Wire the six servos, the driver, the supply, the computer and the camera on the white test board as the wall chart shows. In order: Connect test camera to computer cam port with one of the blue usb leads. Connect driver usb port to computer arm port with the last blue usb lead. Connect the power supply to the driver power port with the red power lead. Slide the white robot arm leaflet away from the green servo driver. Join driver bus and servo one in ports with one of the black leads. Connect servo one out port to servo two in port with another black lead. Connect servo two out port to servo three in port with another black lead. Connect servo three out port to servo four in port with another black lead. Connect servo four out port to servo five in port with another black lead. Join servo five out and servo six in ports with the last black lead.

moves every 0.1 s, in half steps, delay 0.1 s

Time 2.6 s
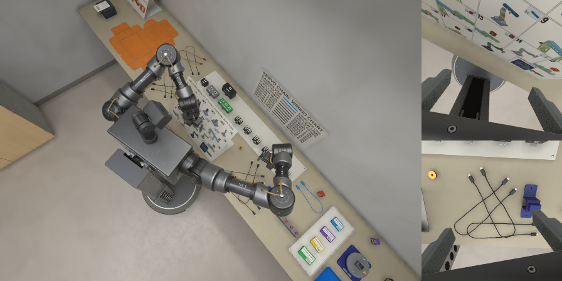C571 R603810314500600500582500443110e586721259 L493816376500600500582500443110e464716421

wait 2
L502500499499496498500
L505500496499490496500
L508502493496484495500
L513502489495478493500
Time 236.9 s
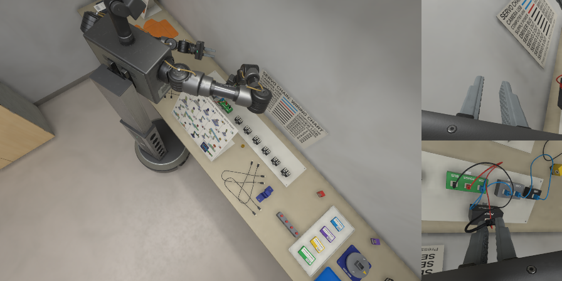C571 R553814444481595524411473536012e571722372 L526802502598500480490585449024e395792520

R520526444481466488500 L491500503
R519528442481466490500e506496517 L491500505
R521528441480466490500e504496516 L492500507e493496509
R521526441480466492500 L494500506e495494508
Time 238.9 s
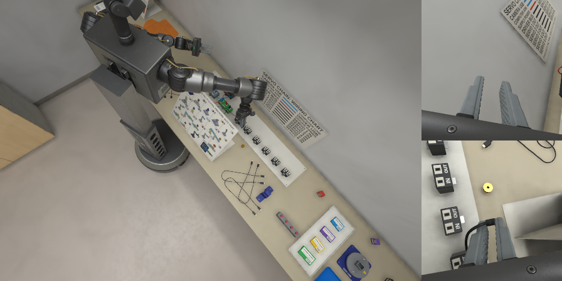C571 R578845389504583444426465442012e572737395 L521802510598500480490585449024e390790524

R527522522 L498500505
R516512515
R506506506 L498500501
hold
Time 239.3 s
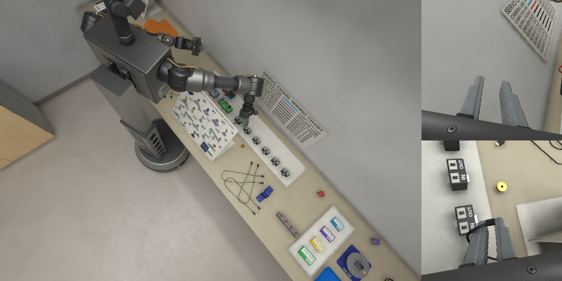C571 R584850393505583444428464441012e571741402 L520802511598500480490585449024e390790525

hold
hold
R510504509507500491500
R521510516516498479500e502502465
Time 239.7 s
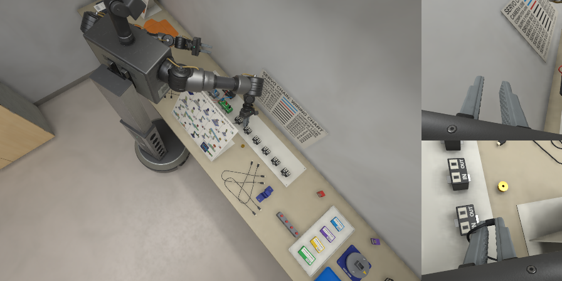C571 R584850393505583444427464441012e571742402 L520803511598500480490585449024e390790524

R526518518521498471500e501504455
R523522515523498470500e499510456
R520526514524500472500e497512456
R515528512521500475500
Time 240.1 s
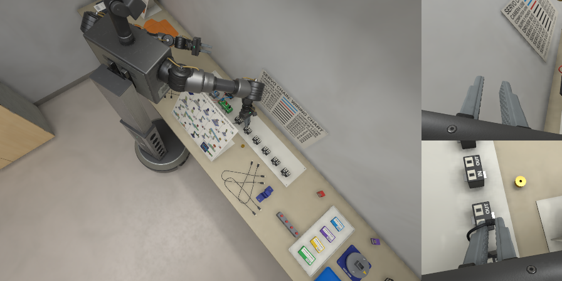C571 R588854396520587455424484437012e571742395 L520802511598500480490585449024e390790525

R510524509514498484500
R504520505
R501516502
R498512501
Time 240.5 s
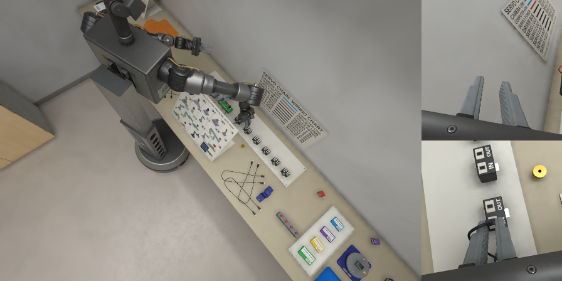C571 R590859398530588463423500436012e570745391 L520802511598500480490585449024e390790525

R500508500
R499506498
R500506500
R498506501
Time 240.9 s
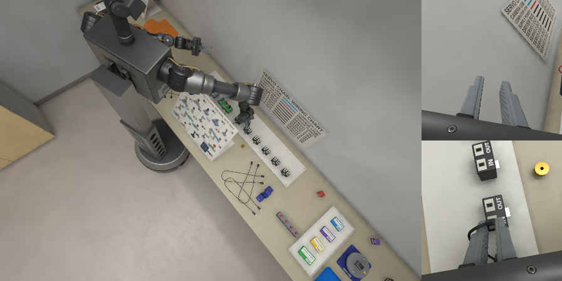C571 R590861398530588464423499436012e570746392 L520803511598500480490585449024e390790525

R498508501
R500508500
hold
hold
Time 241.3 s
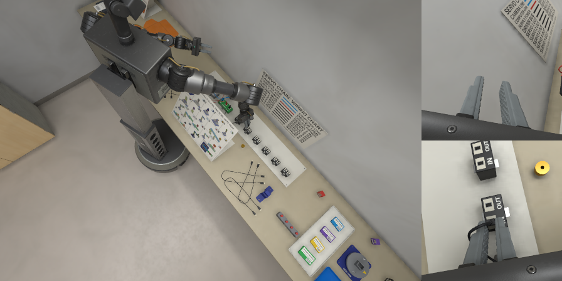C571 R590862398530588463423499436012e570747392 L520802511598500480490585449024e390790525

hold
R500508500
R500510500
R500512500
R500512500
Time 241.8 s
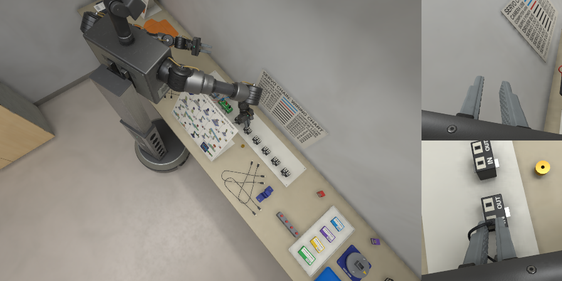C571 R590862398530588463423500436012e569748393 L520802511598500480490585449024e390790525

R500514500
hold
R500510500
hold
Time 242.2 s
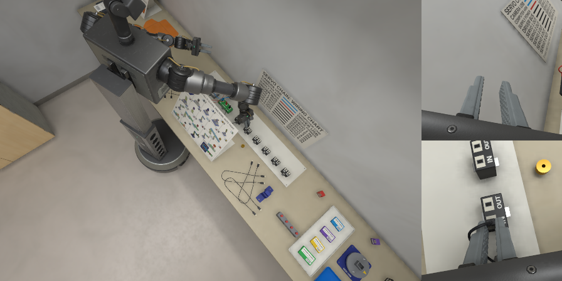C571 R590863398530588463423500436012e569748393 L520802511598500480490585449024e390790525

hold
R500506500
R500502500500500500500
R500500500
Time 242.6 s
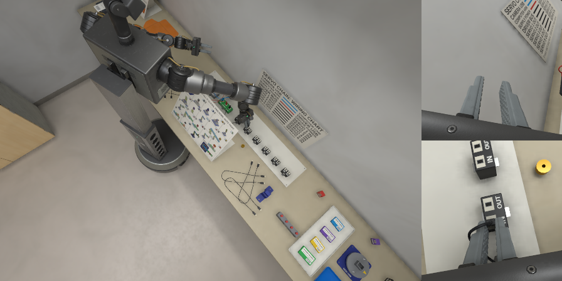C571 R590863398530588463423500436012e569748393 L520803511598500480490585449024e390790525

R500498500
R500496500
hold
hold
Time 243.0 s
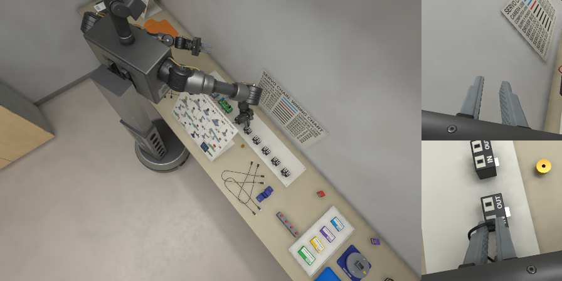C571 R590863398530588463423500436012e569748393 L520803511598500480490585449024e390790525

R500498500
R500500500499500498514
R500500500499500498511
hold
hold
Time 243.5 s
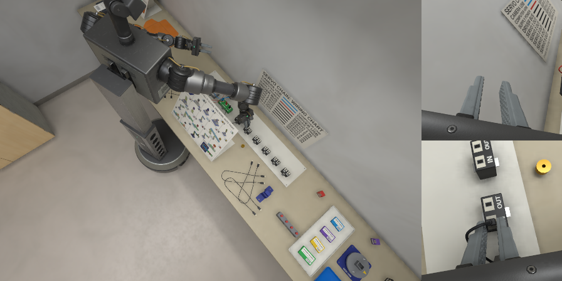C571 R590863398531588463423500436023e569748393 L520802511598500480490585449024e390790525

R498498501 L498500501502500499500
R496484506 L493496509507506502500
R493464509 L484494521511512502500
R489444517 L477488536518520502500
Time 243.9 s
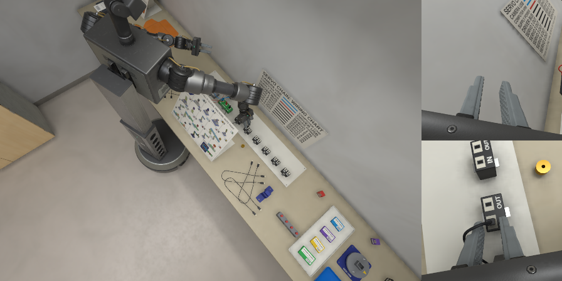C571 R590862398531588463423500436023e569748393 L520803511598501479489586451024e389790526

R485430523503500501500 L469488543523526504500
R484428531508504504500 L466484548527530505500
R486432537515508507500 L466486546528530507500
R489442540520512508500 L464486543529530509500
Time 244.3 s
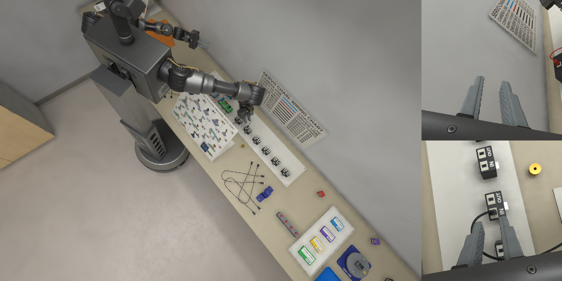C571 R587850403530589465423501436023e571740389 L514800519593508464480592467024e387779537

R491448539522512509500 L464484541527528509500
R490452542522512509500 L463484539527528509500
R490452544525512510500 L463486539529528509500
R490452544525512510500 L460486536529526511500
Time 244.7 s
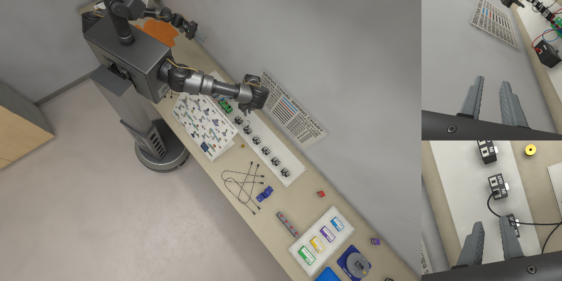C571 R585838411522595477418505443023e572732382 L507797528584521450470595490024e388763547

R492452543525512510500 L457486535530526513500
R492452541522512509500 L455486529530524513500
R492452543524514508500 L455484529530524513500
R492452543524512508500 L451488524531524514500
